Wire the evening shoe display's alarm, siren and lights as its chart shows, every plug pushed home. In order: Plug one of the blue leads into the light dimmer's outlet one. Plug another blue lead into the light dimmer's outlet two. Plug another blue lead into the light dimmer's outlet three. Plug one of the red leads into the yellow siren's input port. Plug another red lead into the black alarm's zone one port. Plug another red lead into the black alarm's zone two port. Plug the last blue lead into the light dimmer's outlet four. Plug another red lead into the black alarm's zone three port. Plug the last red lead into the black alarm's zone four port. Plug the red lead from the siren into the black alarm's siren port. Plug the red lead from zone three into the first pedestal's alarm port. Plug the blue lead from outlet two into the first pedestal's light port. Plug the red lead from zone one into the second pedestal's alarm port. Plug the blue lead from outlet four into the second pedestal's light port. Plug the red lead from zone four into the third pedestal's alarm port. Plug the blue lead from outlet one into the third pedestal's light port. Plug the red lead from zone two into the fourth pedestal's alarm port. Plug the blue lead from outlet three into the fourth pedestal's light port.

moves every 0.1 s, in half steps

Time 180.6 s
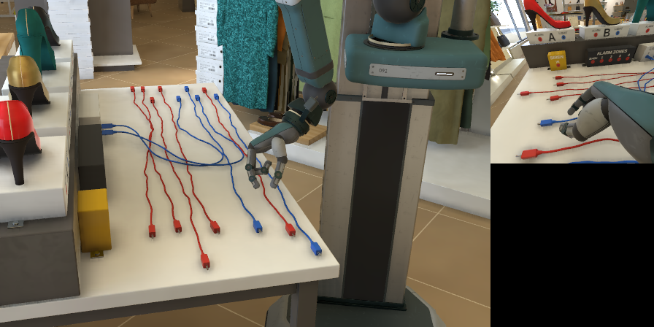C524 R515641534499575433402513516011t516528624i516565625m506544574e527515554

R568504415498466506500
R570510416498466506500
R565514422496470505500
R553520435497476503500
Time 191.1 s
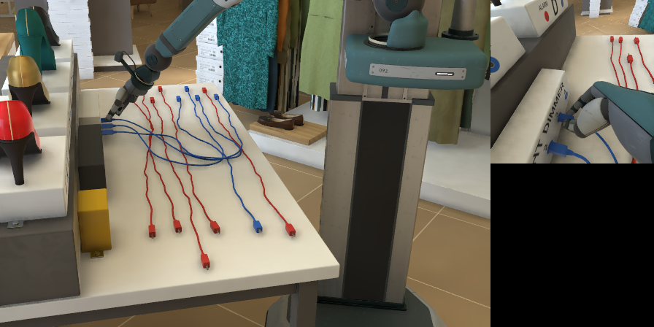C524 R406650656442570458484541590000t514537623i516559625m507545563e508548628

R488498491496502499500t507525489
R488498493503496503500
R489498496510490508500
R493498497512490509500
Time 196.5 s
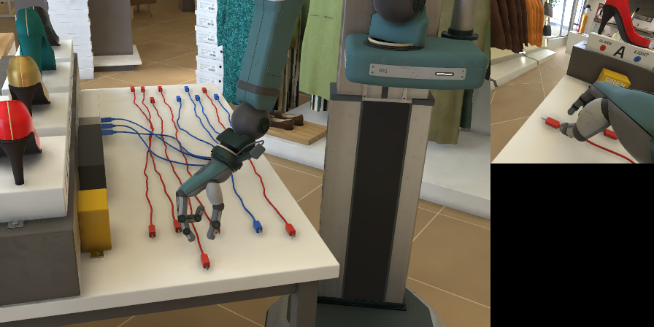C524 R482648494509590457402500480011t515529624i515565625m506544574e530520547

hold
R501500498500500500500
hold
hold
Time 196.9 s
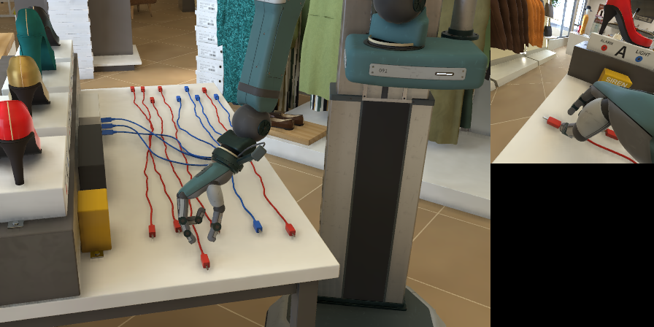C524 R483648493509590457402500479011t515529624i515565625m506544574e530521546

R504516489500498500500
R507534477500494500500
R507536477
R504526484
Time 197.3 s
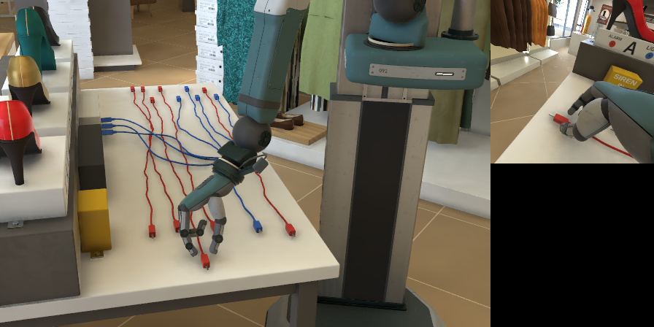C524 R484654490510590458403500477011t515529624i515565625m506544574e529526544

R503516493500498500500
R501508496
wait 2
Rt500500501
hold
Rt500504500i500496500
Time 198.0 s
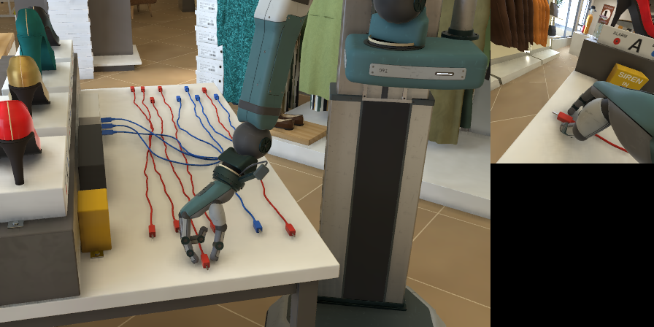C524 R484656488510590458403500476010t515529624i515565625m506544574e529528543

R500504500t500505500
Rt500505500i500495500
Rt500505500i500495500
Rt500506500i501495500
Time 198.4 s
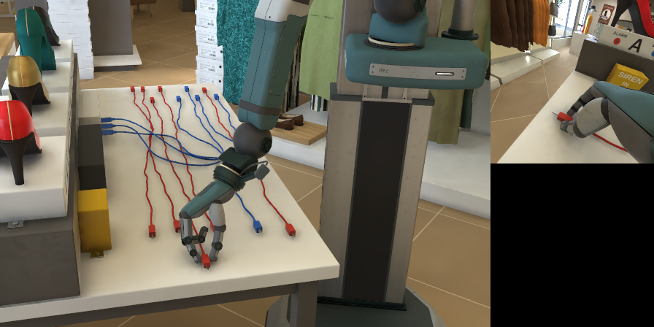C524 R484656488510590458403500476004t516533625i516560626m506544574e530528543

Rt500506499i501495500
Rt500505498i501496498
Rt500511496i501490496m500500498
Rt501517494i503485494m500500497
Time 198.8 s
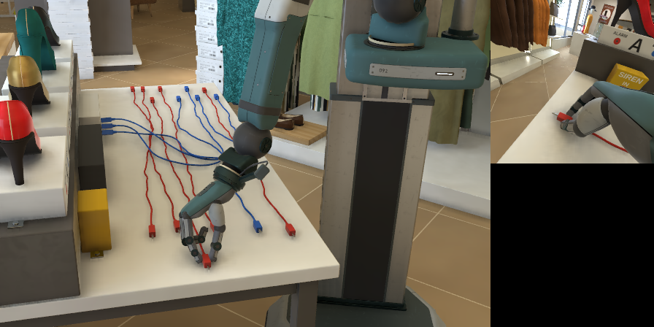C524 R484656488510590458403500476002t516534625i516558625m506544574e530528543

Rt501518493i503485494m500500497
R497500501t501518494m500500497
R497482501i501484494m500500497
R497462501501502498500t501514496i501486495m500500497
